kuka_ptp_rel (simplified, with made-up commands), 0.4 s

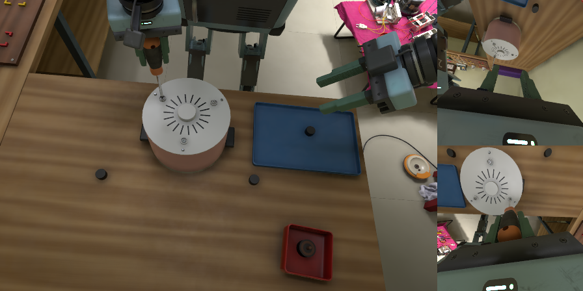R joints 137 43 -95 129 -68 88 69, 346 -153 281, 0 0 -100, 27 -96 0, 33. L joints 112 63 -73 117 123 -68 -37, 425 166 324, 1 -71 -71, 100 1 1, 46. Torso joints 444. Base. Camera 718 -32 730, -40 4 -92, -7 100 7

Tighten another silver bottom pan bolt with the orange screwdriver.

R: PTP_REL {A1 0.54, A2 -0.19, A3 -0.62, A4 -0.09, A5 0.02, A6 -0.42, A7 8.57}
R: GRIP(0.0)
